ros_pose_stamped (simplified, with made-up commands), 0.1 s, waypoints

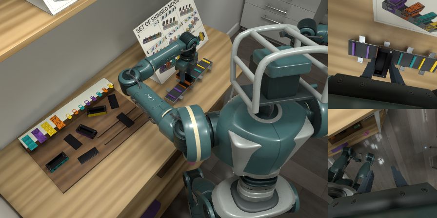R 302 -262 1004, 0 0 -100, 49 -87 1, 50. L 473 123 884, -1 2 -100, 64 -77 -2, 37. Base. Camera -421 374 1876, 59 -9 -80, -20 -98 -3
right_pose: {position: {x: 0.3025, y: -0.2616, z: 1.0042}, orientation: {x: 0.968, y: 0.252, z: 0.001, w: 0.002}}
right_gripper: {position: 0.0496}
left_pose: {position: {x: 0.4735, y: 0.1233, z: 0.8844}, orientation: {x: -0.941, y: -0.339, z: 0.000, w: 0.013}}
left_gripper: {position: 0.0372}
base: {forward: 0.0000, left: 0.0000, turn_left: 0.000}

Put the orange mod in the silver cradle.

right_pose: {position: {x: 0.3026, y: -0.2618, z: 1.0041}, orientation: {x: 0.968, y: 0.252, z: 0.001, w: 0.002}}
left_pose: {position: {x: 0.4809, y: 0.1252, z: 0.8572}, orientation: {x: -0.939, y: -0.343, z: 0.033, w: -0.010}}
left_gripper: {position: 0.0001}
base: {forward: -0.0003, left: -0.0001, turn_left: 0.000}
